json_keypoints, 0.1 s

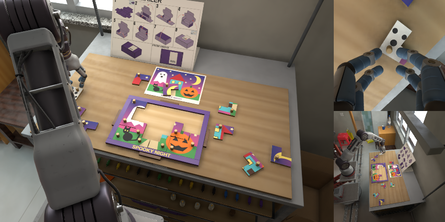R 785 387 929, 1 0 -100, -56 83 0, 24, tips 19 -20 147, 18 20 147, -18 20 147, -18 -20 147. Base. Camera 156 -192 1677, 60 17 -78, 26 -97 -1
{"arm": {"points": [784.3, 387.5, 1049.3, 797.3, 369.1, 929.3, 772.8, 405.7, 929.2], "thumb": [18.6, -19.9, 146.6], "index": [18.4, 20.1, 146.6], "middle": [-18.4, 19.8, 146.6], "ring": [-18.4, -20.0, 146.7]}, "base": [0.0, 0.0, 0.000]}

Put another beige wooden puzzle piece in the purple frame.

{"arm": {"points": [784.3, 387.5, 1039.3, 794.9, 372.4, 919.3, 775.1, 402.5, 919.2], "thumb": [18.6, -14.9, 146.6], "index": [18.4, 15.1, 146.6], "middle": [-18.4, 14.8, 146.6], "ring": [-18.4, -15.0, 146.7]}}
